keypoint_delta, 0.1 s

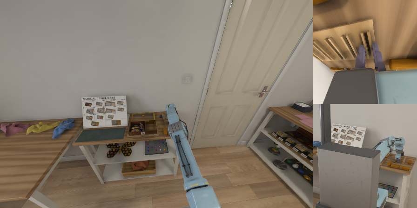R 135 709 802, 3 99 15, 14 14 -98, 16. Base. Camera 1534, 0 52 85, 100 0 0

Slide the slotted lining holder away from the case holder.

R495501502496497508490499517
